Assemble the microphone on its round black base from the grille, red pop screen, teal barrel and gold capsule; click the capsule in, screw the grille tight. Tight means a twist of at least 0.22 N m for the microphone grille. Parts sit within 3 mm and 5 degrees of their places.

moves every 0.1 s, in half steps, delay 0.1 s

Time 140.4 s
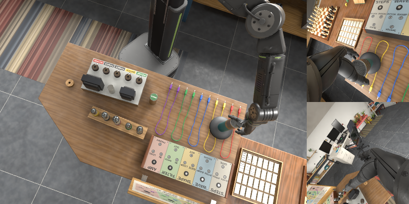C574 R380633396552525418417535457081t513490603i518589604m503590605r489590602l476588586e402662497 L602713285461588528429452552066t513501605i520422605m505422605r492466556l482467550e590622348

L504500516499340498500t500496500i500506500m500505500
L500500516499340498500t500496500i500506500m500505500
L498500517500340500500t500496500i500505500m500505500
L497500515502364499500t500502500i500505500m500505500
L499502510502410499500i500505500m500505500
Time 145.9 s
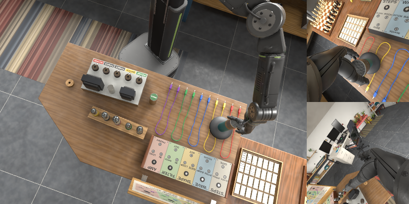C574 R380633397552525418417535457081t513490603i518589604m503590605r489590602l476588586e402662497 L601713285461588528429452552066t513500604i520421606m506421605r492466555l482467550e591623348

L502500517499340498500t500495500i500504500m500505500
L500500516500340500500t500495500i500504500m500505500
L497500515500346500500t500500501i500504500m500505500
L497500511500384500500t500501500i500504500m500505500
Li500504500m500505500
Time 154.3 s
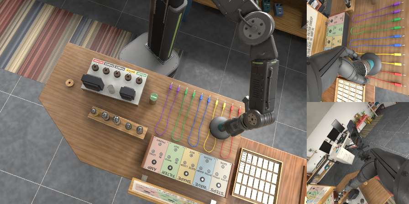C574 R380633397552524418417535457081t513490603i518589604m503590605r489590602l476588586e402662497 L599715285543589516583454532052t514500605i520437605m505435605r492465548l482466543e587630344

L504514507503552496500t498474499r500499499l500499500
L504514507503552496500
L506514506503554496500
L506512506501554497500
L506512506503554496500t496473499m500513497r500499500
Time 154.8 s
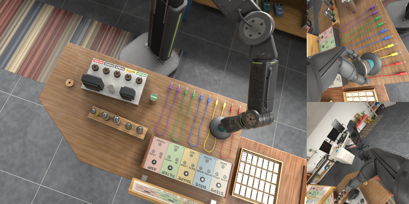C574 R380633397552524418417535457081t513490603i518589604m503590605r489590602l476588586e402662497 L599715285546589500589454501052t515501604i520437605m505435604r491465547l482465543e587630344

L506512506503554496500
L506512506503552496500t493473499
L507512505503544496500
L507512505503534496500t490473499
L507512508503526496500
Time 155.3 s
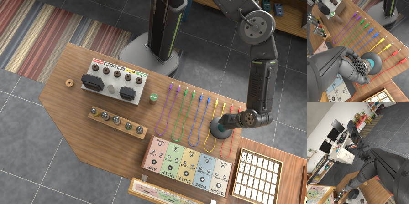C574 R380633397552524418417535457081t513490603i518589604m503590605r489590602l476588586e402662497 L599715285543589484584454470052t516500605i519436605m504436605r492464547l482465543e587629345

L503502501500498500500
hold
hold
hold
hold
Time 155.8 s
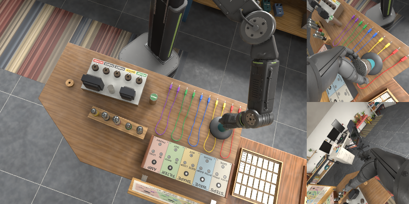C574 R380633397552525418417535457081t513490603i518589604m503590605r489590602l476588586e402662497 L599715285540590482584456468051t512499605i519435605m504436605r492464547l482465543e587629345

Lt495479499i500511498m501511496
L501502502t498491501i500504500m500505499
Lt500501500i500499500m500499500
Lt500501500
Lt499501500i500498500m500497500
L502500504t499501500i500498500m500497500
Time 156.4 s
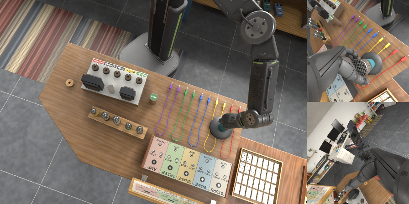C574 R380633397552525418417535457081t513490603i518589604m503590605r489590602l476588586e402662497 L599715285541589482583455468055t513502604i519434605m505435605r492464547l482465543e587629345

L502498504t499503500i500495500m500495500
L502490504t499507499i500486500m500487500r500500503l500500502
L501470502t500506499m500487500r500502505l500502504
L499446503t500502500i500492500r500501503l501503504
L493418508499496503500t500498501m501496500r500501504l501501504
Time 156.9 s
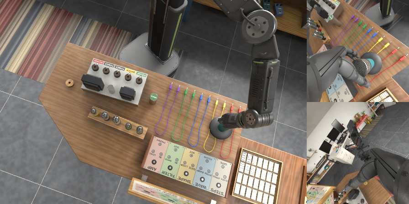C574 R380633396552525418417535457081t513490603i518589604m503590605r489590602l476588586e402662497 L599714285542589482583454467075t512509604i520421605m505423606r492464550l481465545e588628345

L486400517500490504500t500496501r500501504l501500503
L474408532501478511500t500495501
L461428546504468516500t500495500
L451450561506458519500
L445464567505456522500
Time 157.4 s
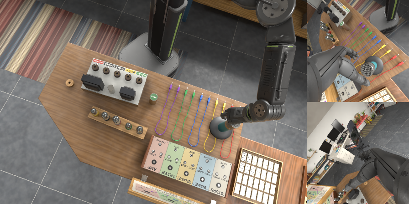C574 R380633397552525418417535457081t513490603i518589604m503590605r489590602l476588586e402662497 L596697289540591486587458475072t512504605i520419605m506419606r492466555l482467549e594614352

L447472566505456522500
L451478561504460520500
L462482551505468518500
L469488540505476513500
L481492524
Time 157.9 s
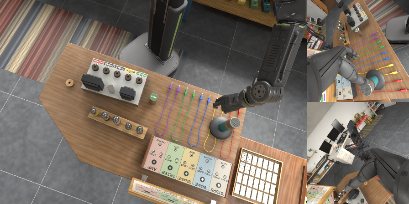C574 R380633397552525418417535457081t513490603i518589604m503590605r489590602l476588586e402662497 L585691301529596499596471500071t512502604i520419605m506419606r492466555l482467550e598604361

L491498512502492504500
hold
hold
hold
hold
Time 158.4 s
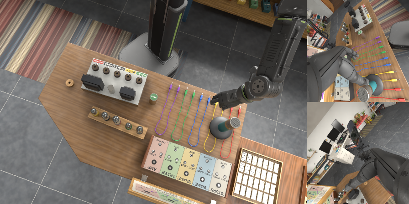C574 R380633396552525418417535457081t513490603i518589604m503590605r489590602l476588586e402662497 L582690304526596502596474506071t512502604i520419605m506419606r492466555l482467550e599602363

hold
hold
hold
hold
hold
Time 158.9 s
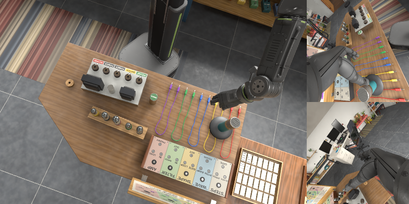C574 R380633397552525418417535457081t513490603i518589604m503590605r489590602l476588586e402662497 L582690304526596502596474506071t512502604i520419605m506419606r492466555l482467550e599602363

hold
hold
hold
hold
hold
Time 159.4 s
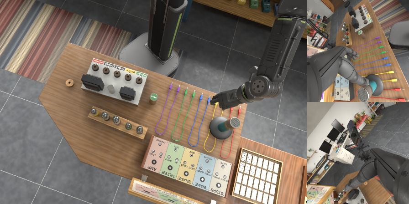C574 R380633397552525418417535457081t513490603i518589604m503590605r489590602l476588586e402662497 L582690304526596502596474506071t512502604i520419605m506419606r492466555l482467550e599602363

done
